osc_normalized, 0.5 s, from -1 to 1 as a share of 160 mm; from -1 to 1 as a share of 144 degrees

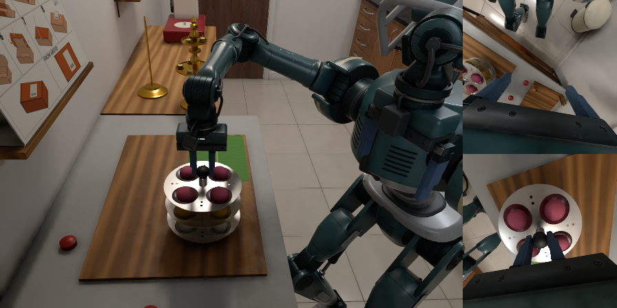R 494 -172 200, 0 1 -100, 90 -43 0, 29. L 308 170 391, 0 0 -100, 0 100 0, 110. Base. Camera 740 453 729, -37 -72 -58, -90 44 3

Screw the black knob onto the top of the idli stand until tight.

[0.008, -0.002, -0.002, 0.000, -0.001, -0.425, 1.00, 0.000, 0.000, 0.000, 0.000, 0.000, 0.000, -1.00, 0.000, 0.000, 0.000]
